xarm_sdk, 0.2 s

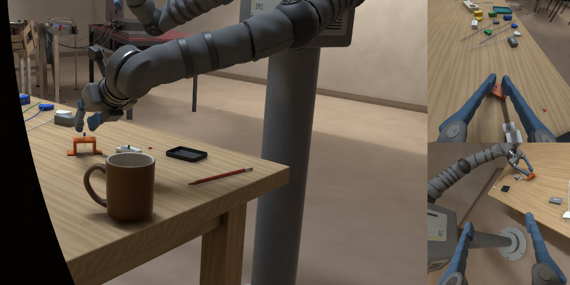R 398 -223 1139, 1 80 -60, 84 -33 -43, 124. L 683 111 869, 7 -81 -58, -100 -6 -4, 14. Camera 1085 1230 1169, -53 -80 -27, -84 54 5
right.set_servo_cartesian([398.3, -223.1, 1139.1, -144.8, -42.4, 43.1])
right.set_gripper_position(850)
left.set_servo_cartesian([682.7, 111.2, 869.1, -176.5, -54.8, -89.7])
left.set_gripper_position(96)

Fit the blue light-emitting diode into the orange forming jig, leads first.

left.set_servo_cartesian([673.2, 110.8, 871.7, -176.6, -54.9, -89.7])
